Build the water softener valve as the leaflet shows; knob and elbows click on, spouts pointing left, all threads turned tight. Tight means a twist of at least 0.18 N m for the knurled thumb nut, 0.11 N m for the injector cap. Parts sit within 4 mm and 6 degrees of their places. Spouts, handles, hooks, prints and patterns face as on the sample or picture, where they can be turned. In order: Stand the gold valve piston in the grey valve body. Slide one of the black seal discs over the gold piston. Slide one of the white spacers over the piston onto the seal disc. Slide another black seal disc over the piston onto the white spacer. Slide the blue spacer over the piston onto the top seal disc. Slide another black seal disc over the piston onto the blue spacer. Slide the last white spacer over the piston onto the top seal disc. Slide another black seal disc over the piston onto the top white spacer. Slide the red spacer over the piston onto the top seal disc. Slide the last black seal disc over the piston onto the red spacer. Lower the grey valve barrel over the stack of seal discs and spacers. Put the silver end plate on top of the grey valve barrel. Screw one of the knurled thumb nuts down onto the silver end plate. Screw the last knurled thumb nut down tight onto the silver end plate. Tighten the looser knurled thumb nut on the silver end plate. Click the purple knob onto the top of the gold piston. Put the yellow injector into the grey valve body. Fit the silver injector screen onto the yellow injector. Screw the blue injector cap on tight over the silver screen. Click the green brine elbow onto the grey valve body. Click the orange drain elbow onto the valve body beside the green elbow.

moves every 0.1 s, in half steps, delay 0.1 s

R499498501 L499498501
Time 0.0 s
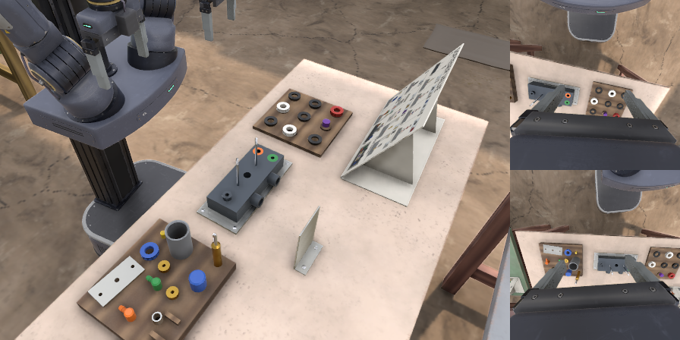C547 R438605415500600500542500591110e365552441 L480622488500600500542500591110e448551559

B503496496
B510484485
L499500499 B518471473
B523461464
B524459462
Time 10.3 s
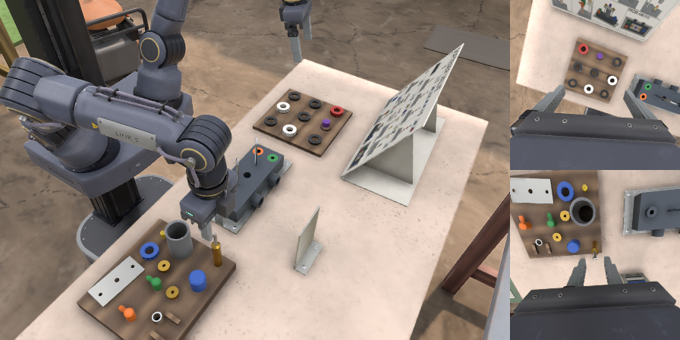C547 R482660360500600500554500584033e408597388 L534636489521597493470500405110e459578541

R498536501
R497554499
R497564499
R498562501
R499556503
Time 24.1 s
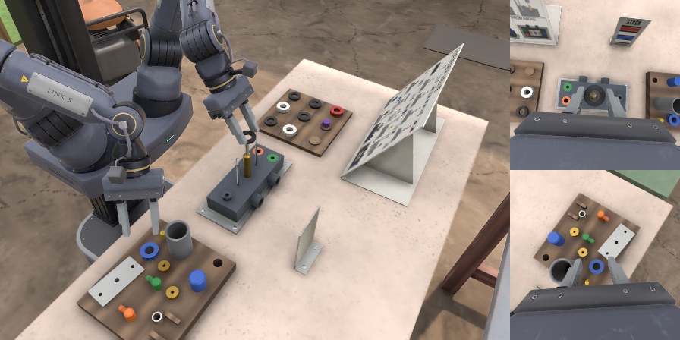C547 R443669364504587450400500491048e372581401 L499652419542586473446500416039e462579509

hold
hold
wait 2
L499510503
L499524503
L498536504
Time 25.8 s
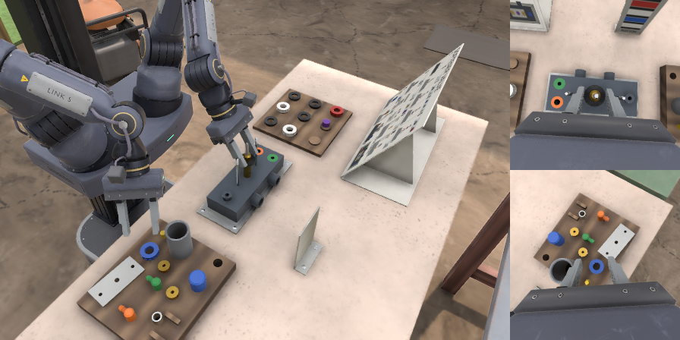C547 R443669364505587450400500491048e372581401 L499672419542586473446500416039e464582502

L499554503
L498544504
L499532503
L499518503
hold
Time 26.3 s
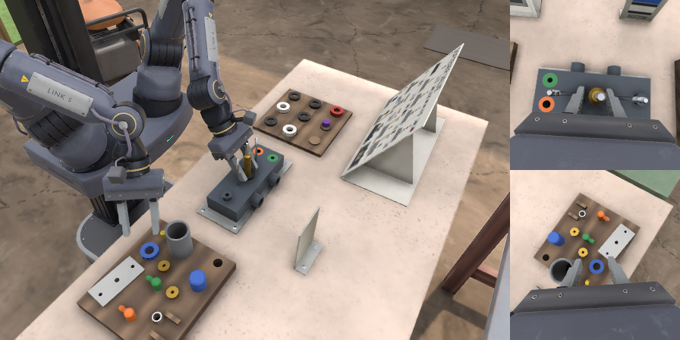C547 R443669364504587450400500491048e372581401 L499684419542586473446500416039e465584495

hold
L498502504
L498498504501500502510
L499498503500500500505
L499498503500500500500
hold
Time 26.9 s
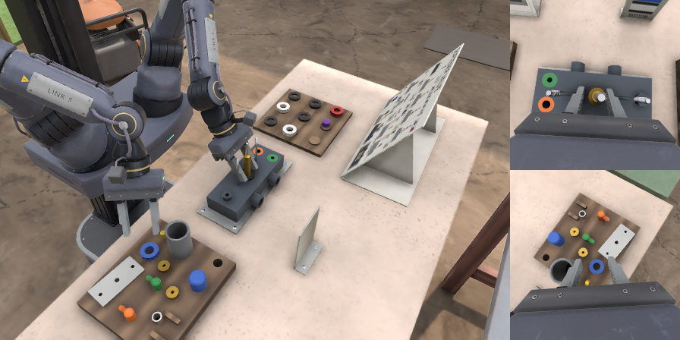C547 R443669364504587450400500491048e372581401 L499684419542587473446500416039e465584496

hold
hold
L497496502
L490486507
L479474516
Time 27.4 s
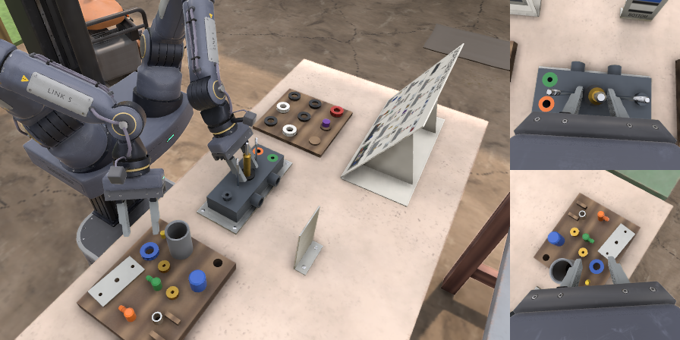C547 R444669364504587450400500491048e372581401 L498683419542587473446500416044e465584496

L471462526
L472456537
L490470559
L514486577500500500510
L532500586
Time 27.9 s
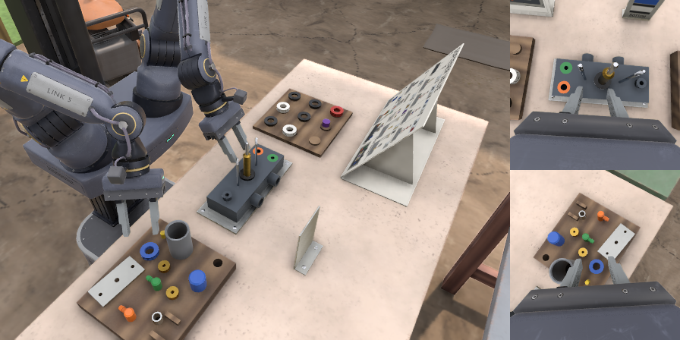C547 R443669364504587450400500491048e372581401 L495675432542587473446500416044e461578511

L539508594
L542510594
L547510594
L555510588
L566510579
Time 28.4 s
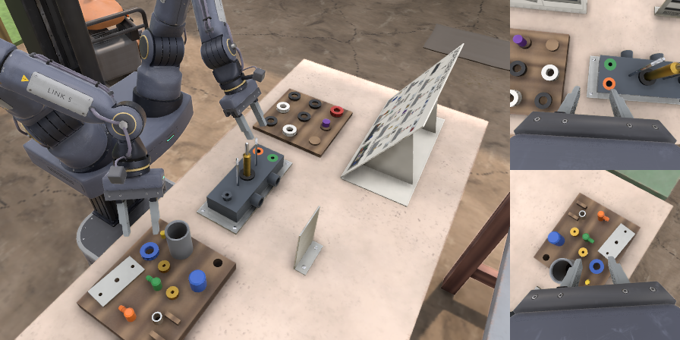C547 R443669364504587450400500491048e372581401 L505677454542587473446500416054e461577526

L575508561
L581508548
L575506535
L564506525
L538510514
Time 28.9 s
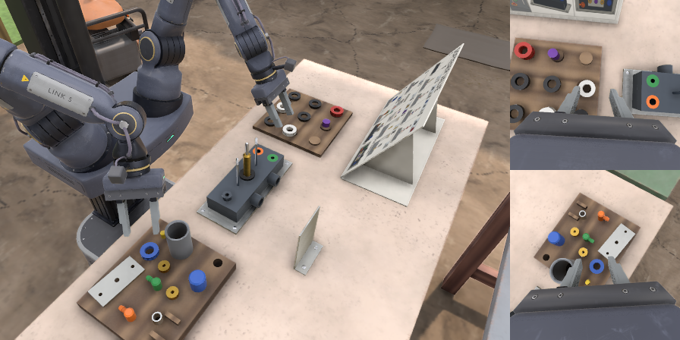C547 R444669364504587450400500491048e372581401 L527680468542587473446500416054e466579532

L516516506
L502512503
hold
hold
hold
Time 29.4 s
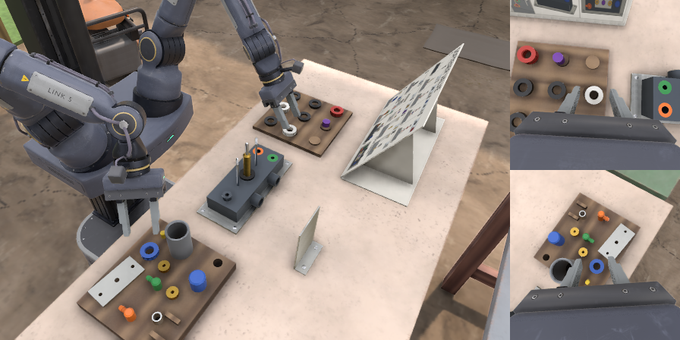C547 R444669364504587450400500491048e372581401 L529682469542587473446500416054e468580531

L500482500500500500540
L500464500500500500540
L498442501500500500540
L498428501500500500540
L499426503500500500533
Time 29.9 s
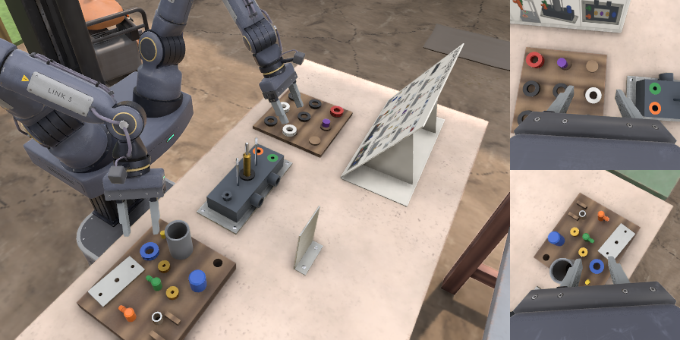C547 R444669364504587450400500491048e372581401 L529673469542587473446500416084e465579534

L498434501
L498452501
L499468498
L500484500
hold
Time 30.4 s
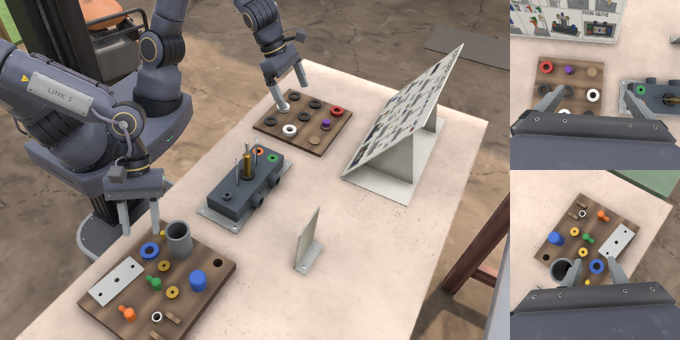C547 R444669364504587450400500491048e372581401 L529660469542587473446500416110e459577540

hold
hold
L498516501500500500460
L498534501500500500460
L499556503500500500460
L499570503499500498460
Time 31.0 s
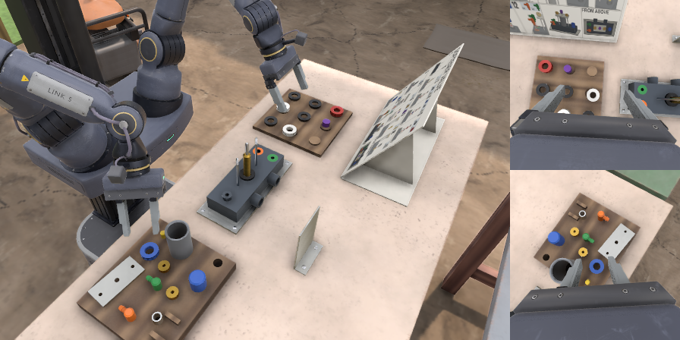C547 R444669364504587450400500491048e372581401 L529664469542587473446500416107e460578539

L498570501500500500462
L498562501500500500500
L498544501
L496530500
L498514501
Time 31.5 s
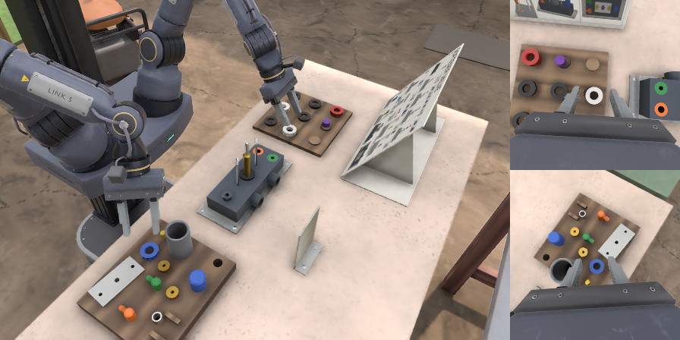C547 R444669364504587450400500491048e372581401 L530680469542587473446500416055e467580532

hold
hold
hold
L498510501
L498522501e507502478
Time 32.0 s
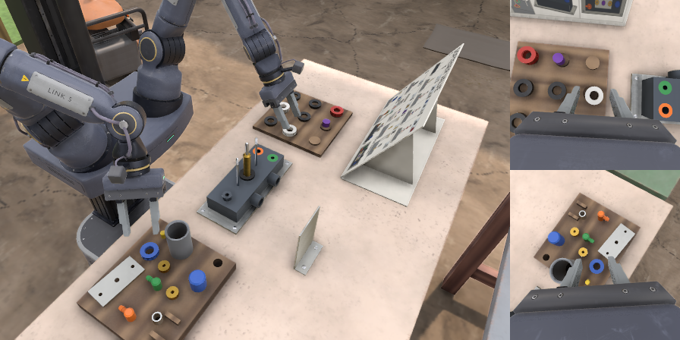C547 R444669364504587450400500491048e372581401 L530683469542587473446500416055e468580531

L498530501
L499530498
L498526501
L498518501
hold
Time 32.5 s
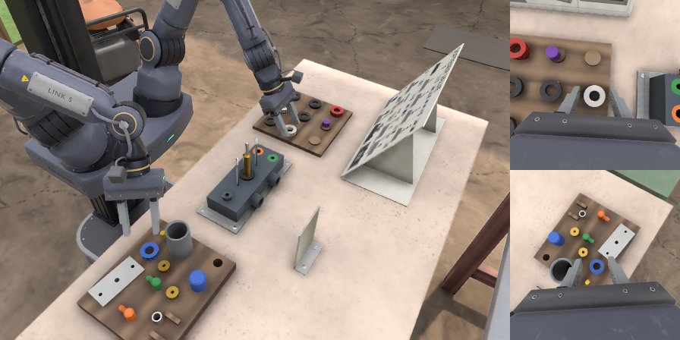C547 R444669364504587450400500491048e372581401 L530691469542587473446500416055e471581525

L498502501
hold
L498498501500500500473
L498498501
hold
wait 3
